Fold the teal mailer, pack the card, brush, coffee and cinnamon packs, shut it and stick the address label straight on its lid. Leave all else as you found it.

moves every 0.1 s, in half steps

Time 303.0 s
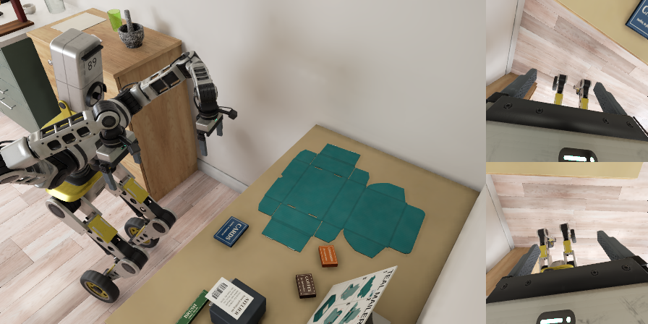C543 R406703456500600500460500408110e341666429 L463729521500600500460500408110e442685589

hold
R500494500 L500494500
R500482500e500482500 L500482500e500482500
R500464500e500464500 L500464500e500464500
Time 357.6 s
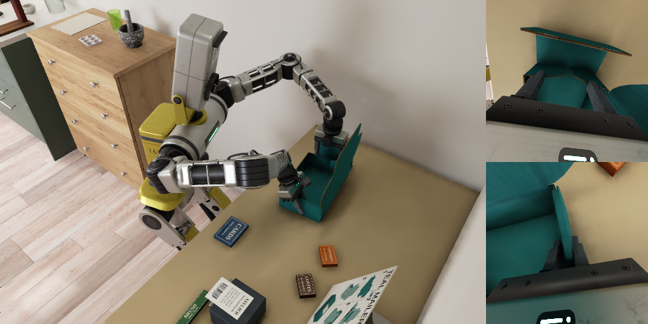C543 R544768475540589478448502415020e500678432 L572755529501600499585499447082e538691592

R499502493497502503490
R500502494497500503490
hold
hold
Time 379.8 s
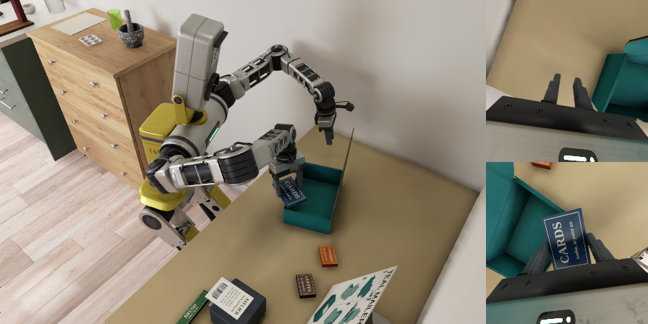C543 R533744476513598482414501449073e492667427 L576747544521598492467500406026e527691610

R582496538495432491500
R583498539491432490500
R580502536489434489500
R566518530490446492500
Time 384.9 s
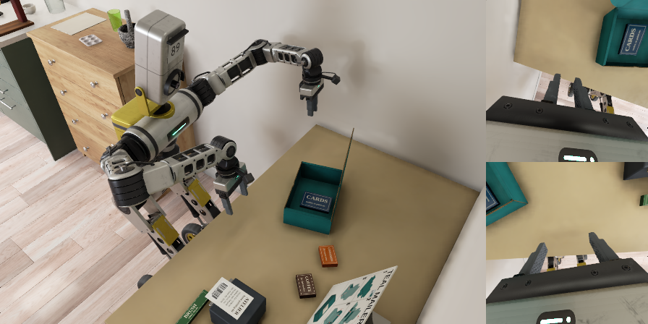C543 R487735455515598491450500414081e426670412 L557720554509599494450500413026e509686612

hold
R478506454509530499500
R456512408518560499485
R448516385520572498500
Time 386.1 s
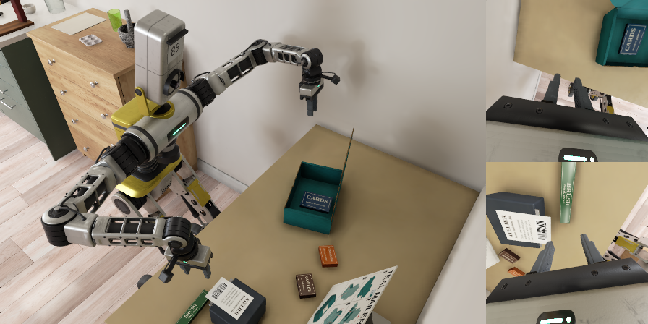C543 R460743395511599511406506534052e383690400 L557720554509599494450500413026e509686612

R458528409513560510500e485516500
R473554439508540506500e494520498
R488572471503518503500e500528496
R496552490499506502500e502522496
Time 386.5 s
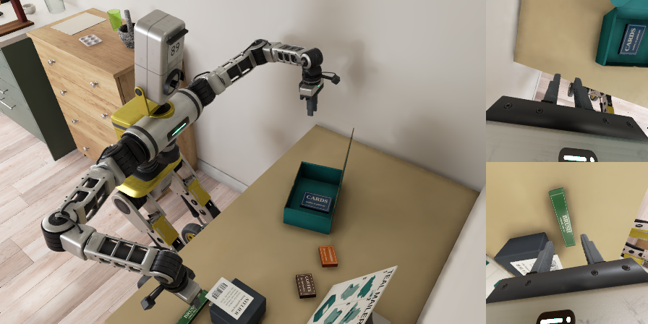C543 R454755384509598515418499557052e381694399 L557720554509599494450500413026e509686612

R499518497e500504500
R502500501e500500500
hold
hold
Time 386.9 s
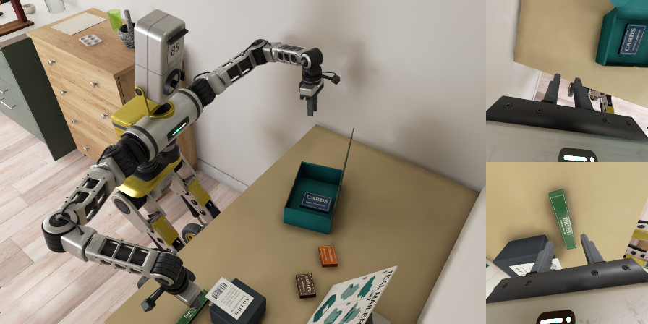C543 R454756384510599514418500557052e381695399 L557720554509599494450500413026e509686612

R499528497
R499554497500500500497
R499560497
R499550497500498500497
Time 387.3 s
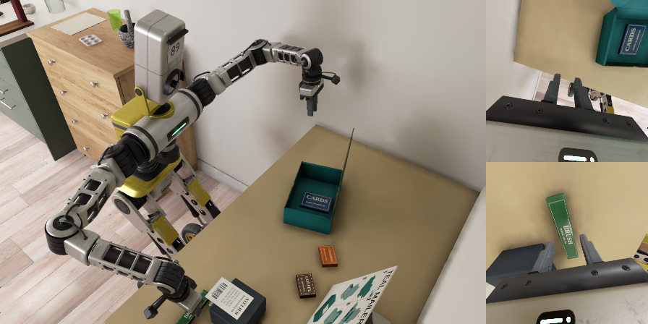C543 R454766383510599514418500557046e382697399 L557720554509599494450500413026e509686612

R501542498
R500536500500500500497
R500522500
hold
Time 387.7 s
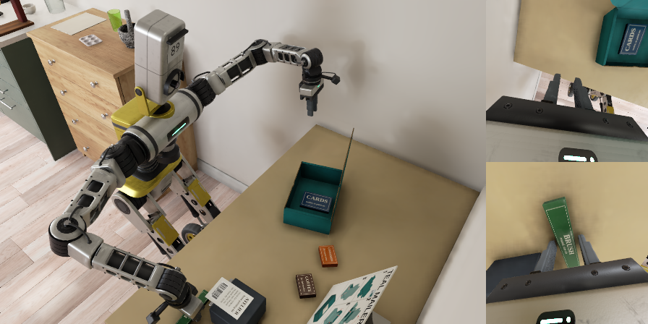C543 R454772383509599514418500557043e383699399 L557720554509599494450500413026e509686612

hold
R500500500500500500497
hold
R500500500500500500497
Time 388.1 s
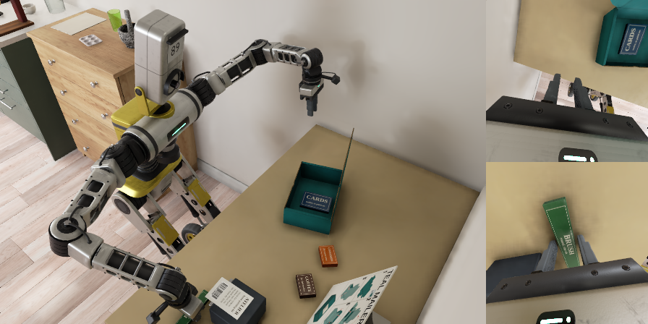C543 R454772383510599514418500557037e383699399 L557720554509599494450500413026e509686612

hold
R500500500500500500497
hold
R500500500500500500497
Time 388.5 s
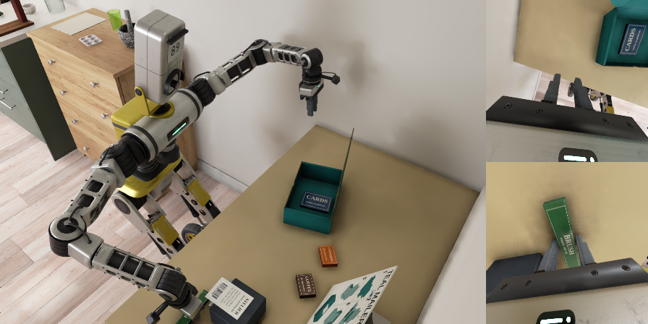C543 R454772383510599514418500557031e383699399 L557720554509599494450500413026e509686612

hold
R500500500500500500497
hold
R500500500500500500497
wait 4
R502500501
hold
hold
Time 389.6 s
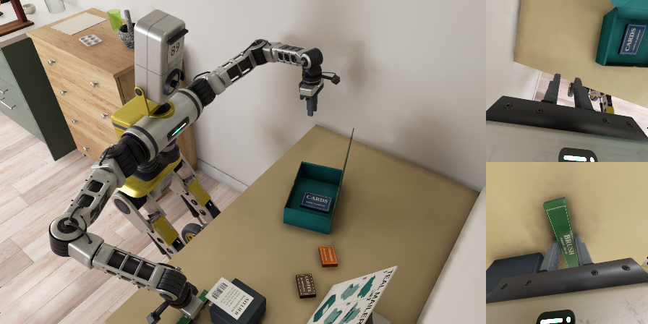C543 R454772383510599514418500557029e384699398 L557720554509599494450500413026e509686612

hold
R501466498
R502430496
R508406492496500500500
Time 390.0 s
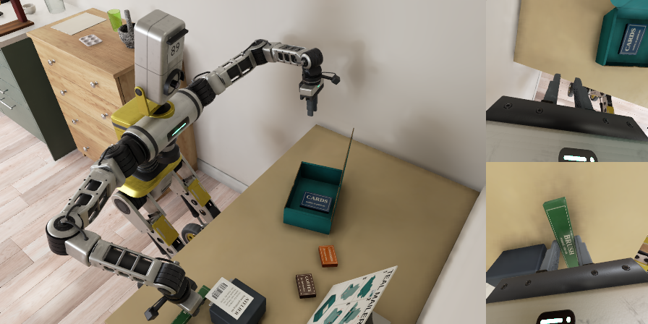C543 R455763383510599514418500557029e382698399 L557720554509599494450500413026e509686612

R511400485493500506500
R516394478491500507500
R518398477491500507500e532456502
R511436485e523466503
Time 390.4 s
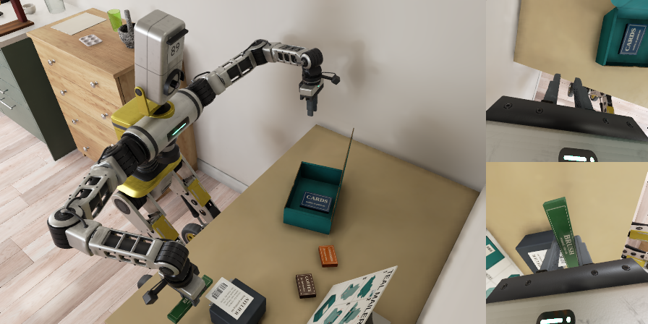C543 R458741378506600507418501557029e387691399 L557720554509599494450500413026e509686612

R504478495e508490501
hold
R500502500
B501500501
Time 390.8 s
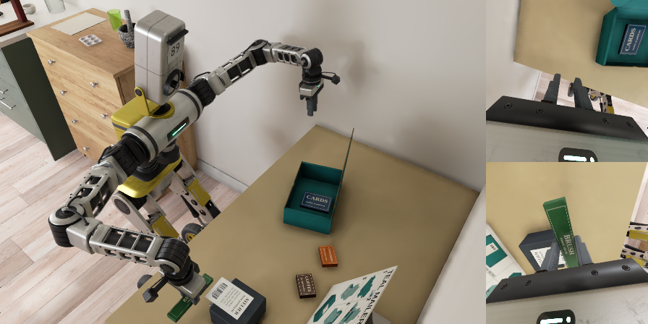C543 R458740378505600507418500557029e388690399 L557720554509599494450500413026e509686612

B501500510
B500500522
B499500529
L499500502 B500500523
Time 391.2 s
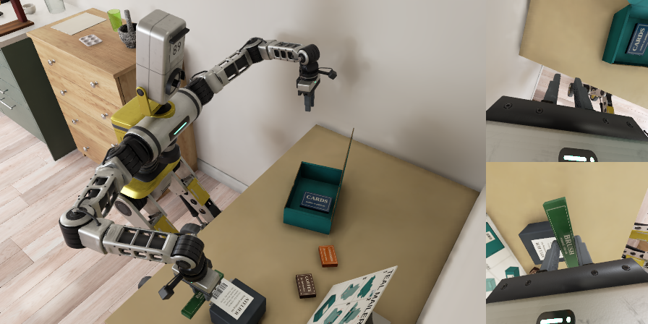C543 R467740381505600508414500551029e394690398 L555720564510599495456499410026e505686617

B504500512
B515500509
B530500516
B544501526
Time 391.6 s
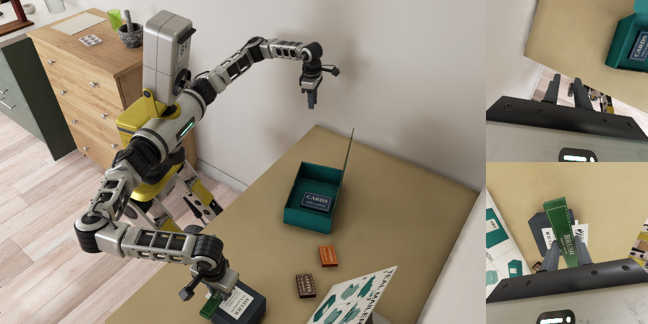C543 R481740380505600508412500548029e405690395 L561720566510599495460500409026e506686618

B551502531
L502502501 B550502530
L499500502 B542501526
B529500518
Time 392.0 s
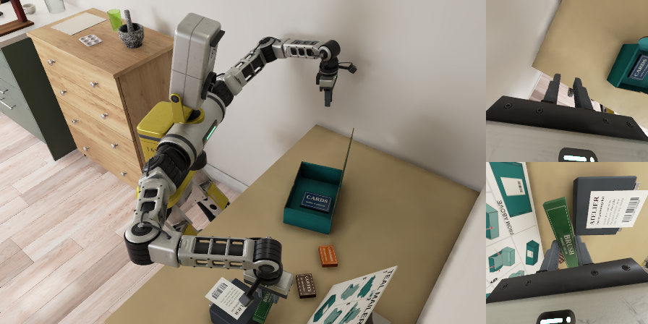C543 R512741378503600508408500540029e436690386 L576720570510599496467499405026e517686618

L498498499
hold
hold
hold
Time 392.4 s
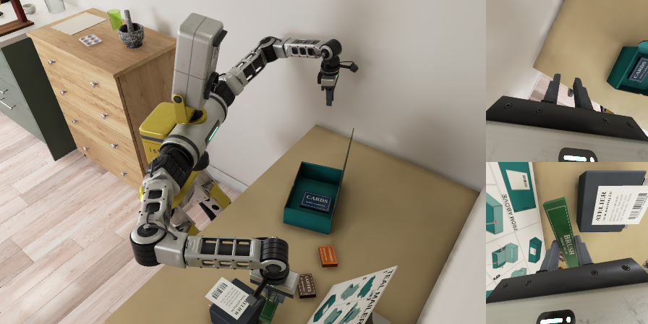C543 R513740378504600508408500540029e440690385 L576720571510599496468500405026e518686618

hold
hold
hold
R516502550
R533502603503498499500
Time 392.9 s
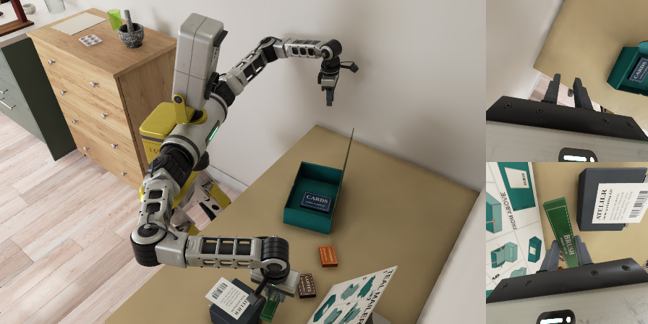C543 R515741382504600508408500540029e441689385 L576720570510599496468500405026e518686618

R541502625
R540502623503498499500e545476512
R538504622503498499500
R537504624503498499500
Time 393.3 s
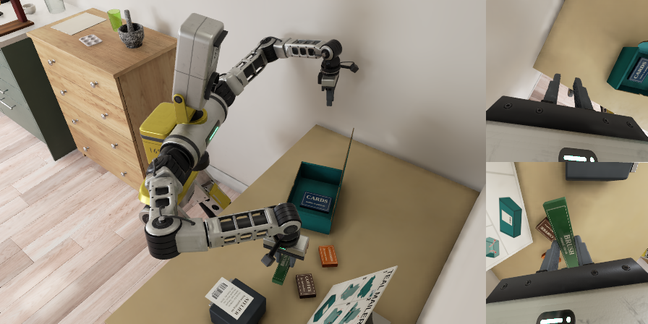C543 R523741409504599510407500538029e450685388 L576720570510599496468500405026e518686618

R537504624504498500500
R538504622504498500500
R541502621503498497500e574476540
R540502623503496497500e578476548
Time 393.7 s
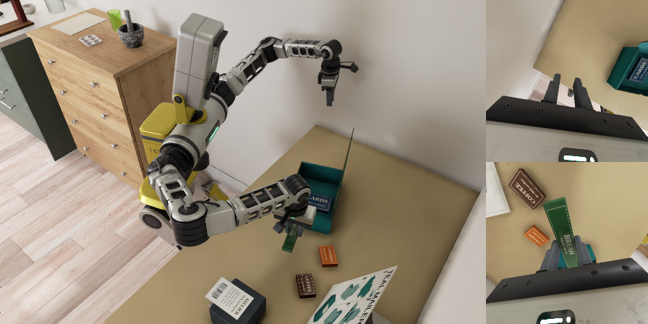C543 R531742435505599512407500537029e466681394 L576720570510599496468500405026e518686618

R540502623e580484553
R539504620503498499500e579488559
R539504620504498500500e576486568
R540502623505498498500e571492573
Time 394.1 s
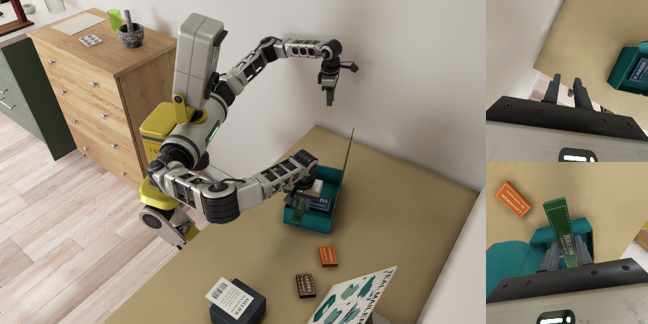C543 R540743461505599514406499535029e483678408 L576720570510599496468500405026e518686618

R540502623503498497500e569500579
R538506618e563504583
R530522595503498499500e551512571
R522536568
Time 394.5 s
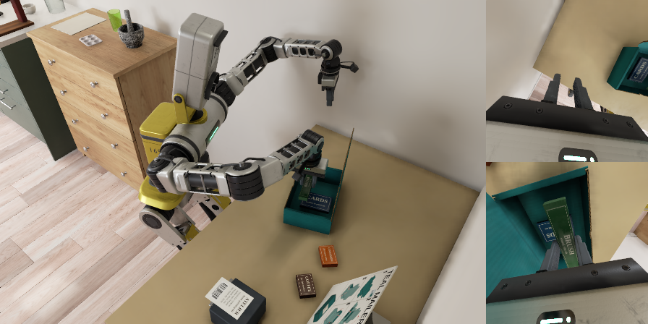C543 R547745486505599516406500533029e496678425 L576720571510599496468500405026e518686618

R512528533
R504510510
hold
hold
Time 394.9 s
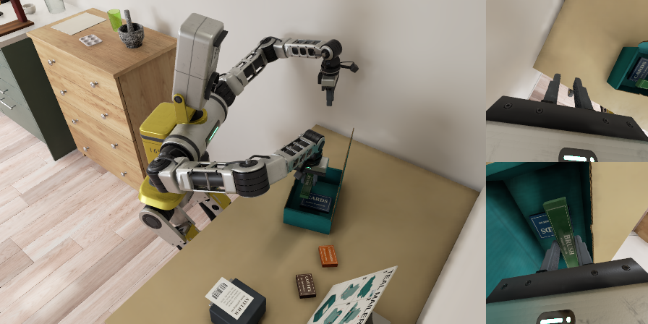C543 R549749490505599516406500533029e499680428 L576720570510599496468500405026e518686618

hold
hold
hold
R498500499
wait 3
R500534500
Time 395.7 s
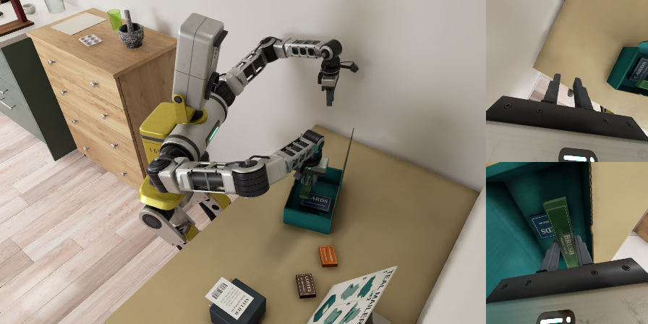C543 R549749490506599516406500533029e499680428 L576720571510599496468500405026e518686618

R498566499500498500500
R498580499
R500570500
R500554500
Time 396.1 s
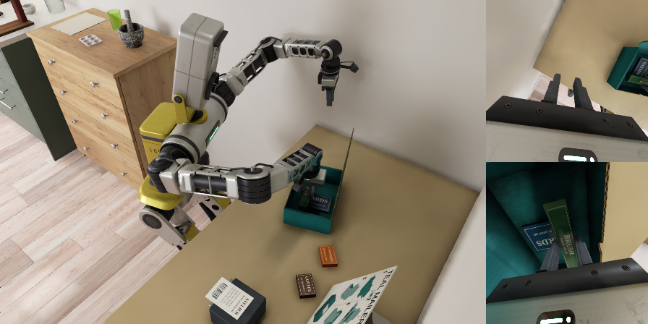C543 R548763490505599516405500532029e501688428 L576720570510599496468500405026e518686618

R500538500
R500520500
R500506500500500500508
hold
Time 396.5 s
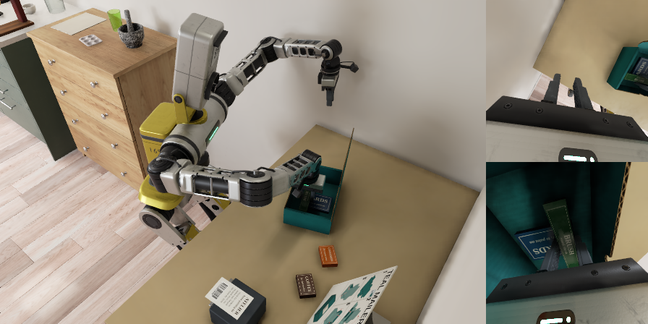C543 R548769490505599516405500532038e502691429 L576720571510599496468500405026e518686618

hold
hold
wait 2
R500456500
R498412495498498499500
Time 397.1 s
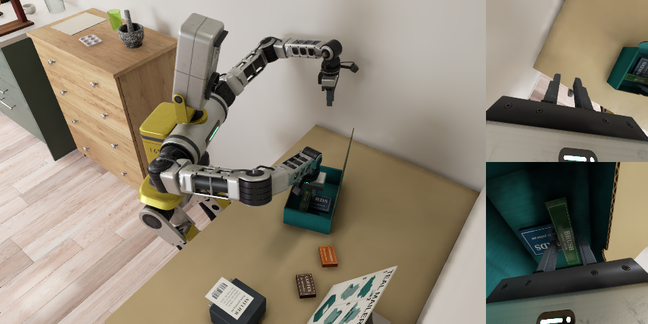C543 R549762490506598516405500532037e502689428 L576720570510599496468500405026e518686618

R495396476494496498500e475440483
R490408452491492496509e466440473
R483422426486488496500
R477436410483484495516
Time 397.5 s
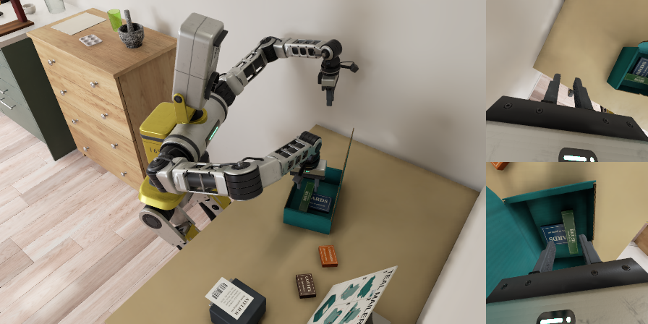C543 R546744478508599509403505525060e495677422 L576720571510599496468499405026e518686618

R468456400485484500500
R461474397491484507507
R452498396496484514500
R448514396502486516500e443518435
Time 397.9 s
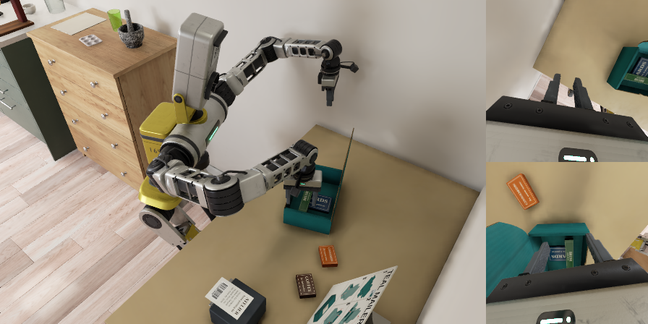C543 R537740456502600504401501513070e483675409 L576720571510599496468499405026e518686618

R446524395503486519500e442522441
R453522394502486516500e444524448
R469520392497486512500e454524459
R490514390491486505500e464516472
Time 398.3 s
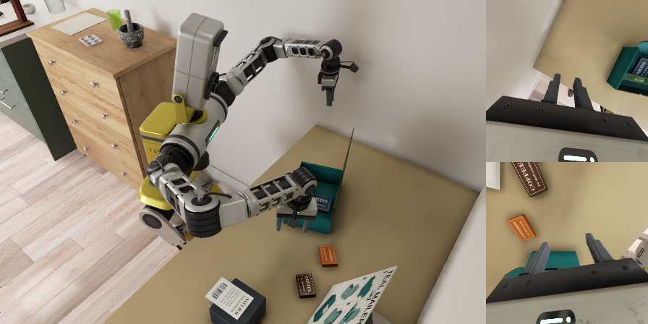C543 R528744433492600504400492503070e471680397 L576720570510599496468499405026e518686618

R516508390484486498500
R536504387478486491500
R545508393475486487500
R544518406477488488500
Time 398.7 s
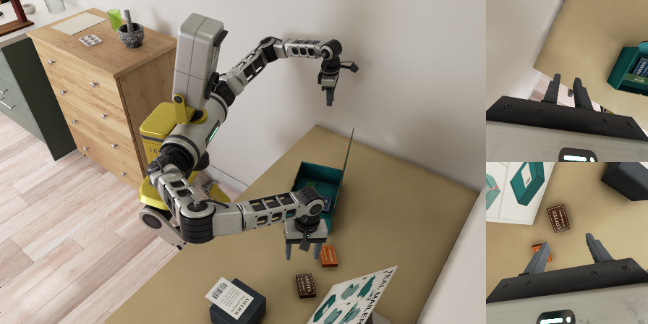C543 R535746409498599488400498493070e468682395 L576720571510599496468500405026e518686618

R532544440484494491500
R517566475491498496500
R507550494496498498500
hold
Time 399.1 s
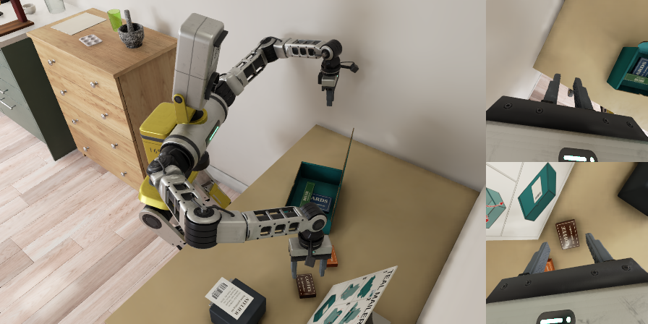C543 R539756404501598483400499491070e470687395 L576720570510599496468500405026e518686618

hold
R499500502
R500506500
R500528500e504504502
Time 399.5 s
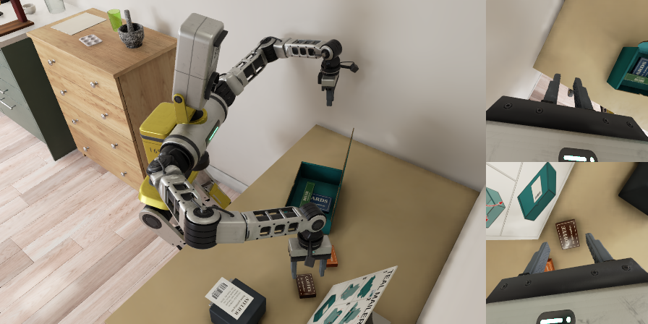C543 R539757404502598483400500491070e470687394 L576720571510599496468500405026e518686618

R497552501500500500497
R497558503
R497550501500500500497
R500542500
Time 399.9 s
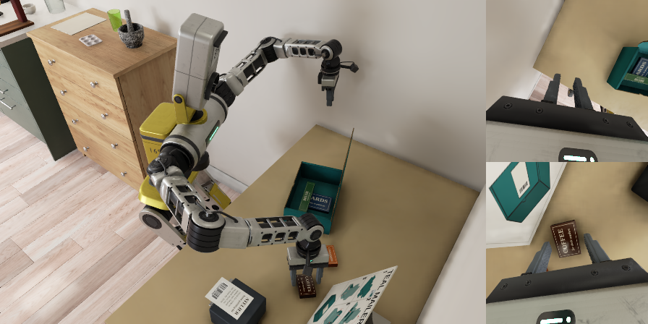C543 R538768404501598483400500491063e471691395 L576720571510599496468500405026e518686618

R500536500
R500522500
R500508500
hold
R500500500500500500497
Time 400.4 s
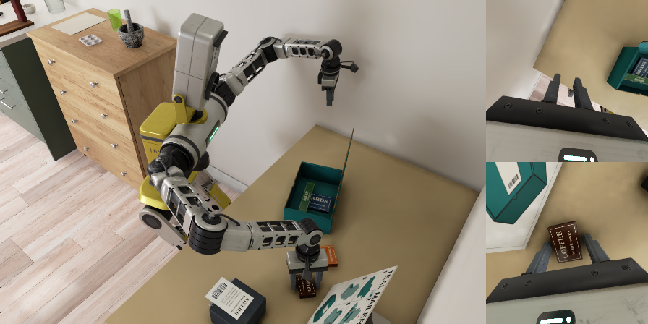C543 R538772404501598483400500491063e472693395 L576720571510599496468500405026e518686618

hold
hold
R500500500500500500497
hold
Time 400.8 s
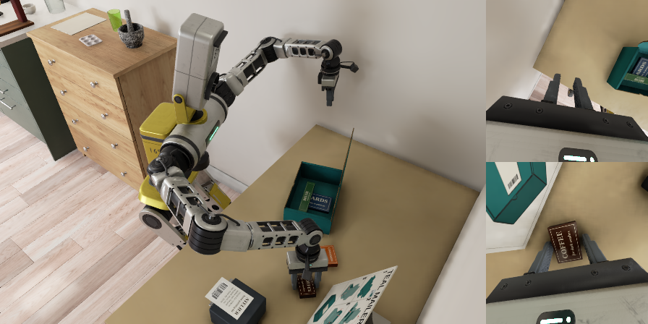C543 R538772404501598483400500491057e472693395 L576720571510599496468500405026e518686618

R500500500500500500497
hold
R500500500500500500497
hold
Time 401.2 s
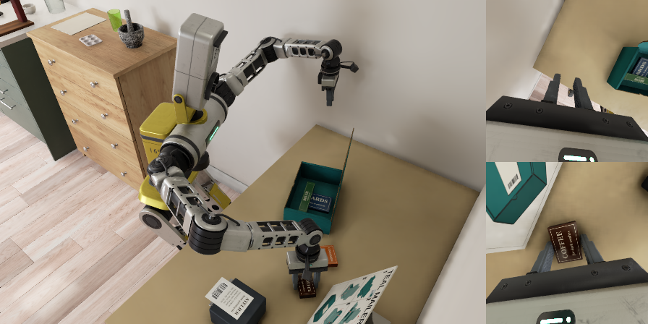C543 R538772404501598483400500491051e472693395 L576720571510599496468500405026e518686618

R500498500500500500497
hold
R500500500500500500497
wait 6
R500502500
hold
hold
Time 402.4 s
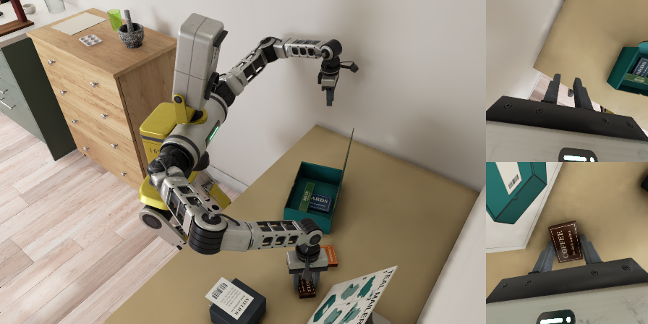C543 R538772404501598483400500491047e472693395 L576720571510599496468500405026e518686618

R500468506
R498436514500496500500
R493428543503488499500
R486442574505478498500e492468503
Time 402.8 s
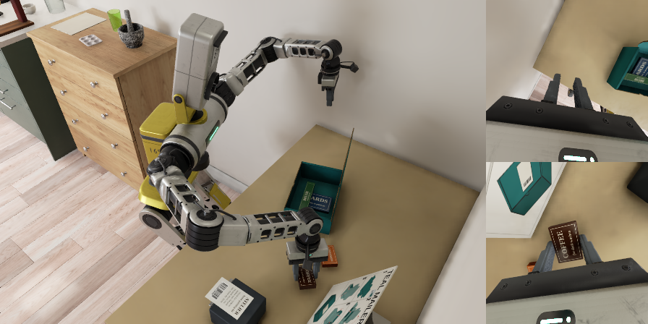C543 R537762408502599483401500487047e470689395 L576720571510599496468500405026e518686618

R483448597505472498500e499466508
R482452605505470498500e507468514
R483456608504468500500
R489460610504464502500
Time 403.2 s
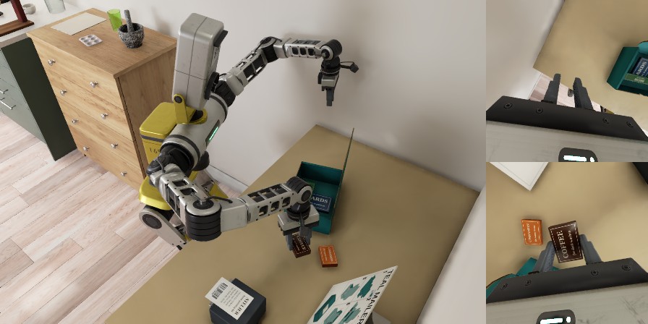C543 R534751430507599488406502466047e471682397 L576720571510599496468500405026e518686618

R502470609498456504500
R518478607494450504500
R536488606492446508500
R550492603492444508500e578490584
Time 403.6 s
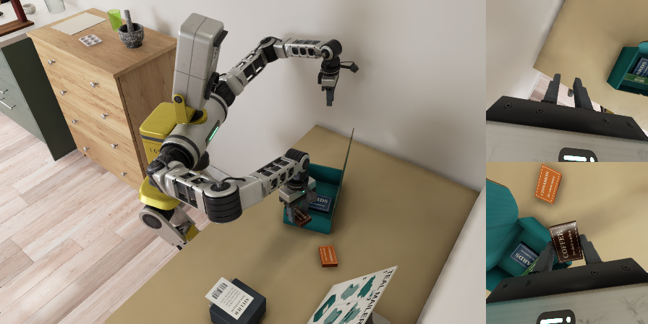C543 R537746453508599487424498435047e484678409 L576720571510599496468500405026e518686618

R562494600497448503500
R570492596501454498500
R576494592504458495500
R578496589505462493500
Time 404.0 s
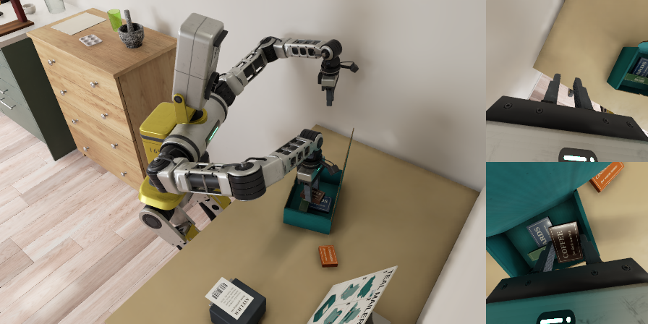C543 R551745474511599490452496412047e498680427 L576720570510599496468500405026e518686618

R564514570505470493500
R545530549502478494500
R525524523
R508508506
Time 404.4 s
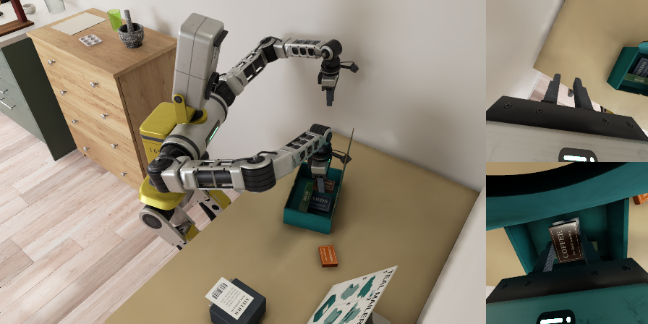C543 R561749486515599494468499405047e504685437 L576720571510599496468500405026e518686618

R501500498501500498500
hold
R501506498
R501534498
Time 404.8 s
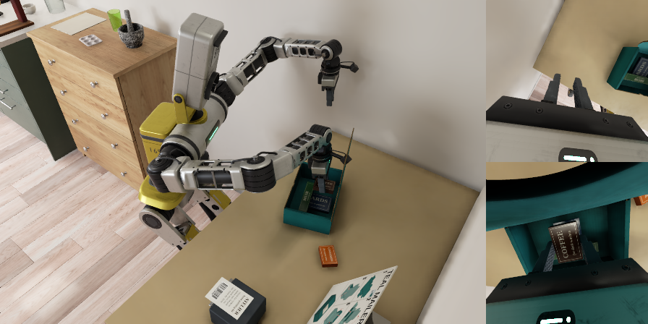C543 R562749486516598494468500405047e504685437 L576720571510599496468500405026e518686618

R498564499
R497576501500502500500
R497570501
R498556499e505522504
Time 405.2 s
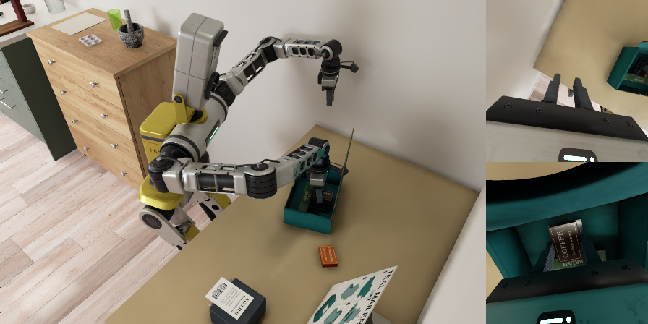C543 R561764486516599494467500406047e505692437 L576720571510599496468500405026e518686618

R500538500
R500518500
R500506500500500500508
hold
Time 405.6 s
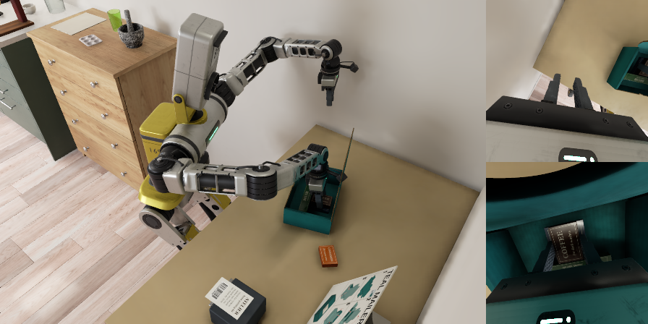C543 R561768486516598494467500406054e506694438 L576720571510599496468500405026e518686618

hold
hold
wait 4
R500498500
hold
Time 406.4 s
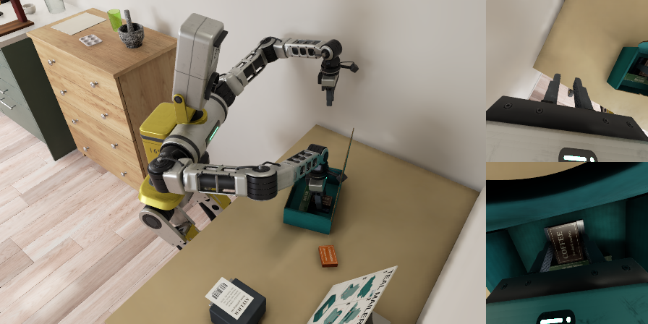C543 R561769486516598494467500406055e506694438 L576720571510599496468500405026e518686618

hold
hold
R500456500
R498414495498498499500
R487408475492492494500
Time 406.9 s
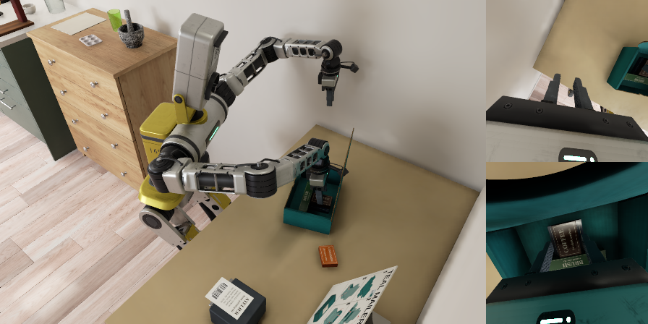C543 R561759485517598494467499405055e505689437 L576720571510599496468500405026e518686618

R472428452484484491516
R462448424481478488500
R456466404485476485523
R462478393497478481500
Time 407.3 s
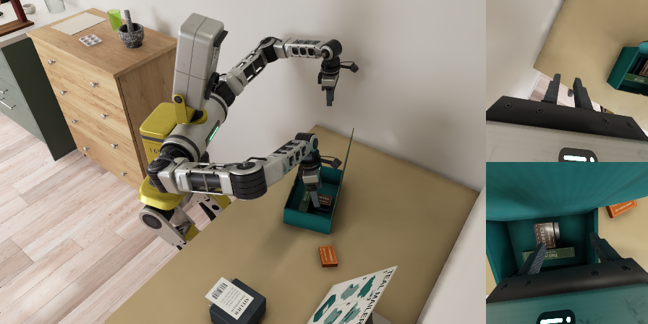C543 R554747470527595486481491402092e496679423 L576720571510599496468499405026e518686618

R472484391510482480500e408496384
R487488391514482482500
R502492390510480480500
R515504396505480483500
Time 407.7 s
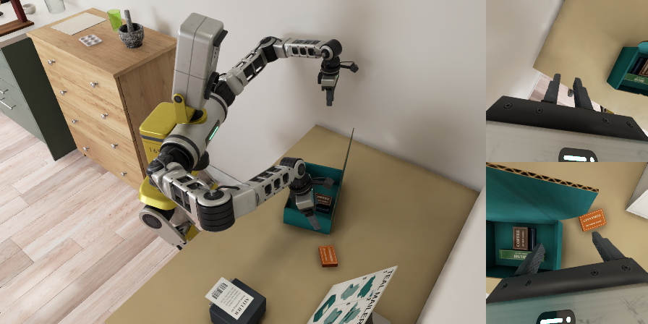C543 R551744447543590498495500400092e475682400 L576720571510599496468499405026e518686618

R523516408500482485500
R522542436498488488500
R515564463
R506550485
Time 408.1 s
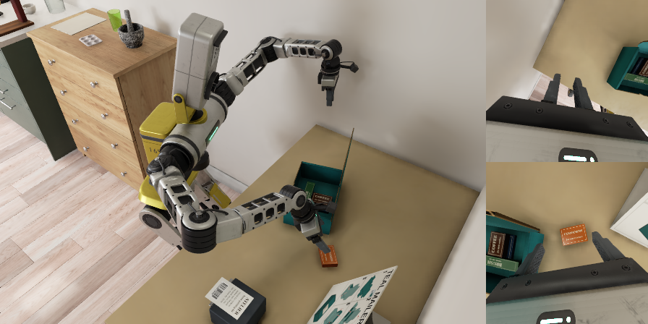C543 R555753433550587502504500400092e468690393 L576720570510599496468500405026e518686618

hold
R500500500500500500500
hold
hold
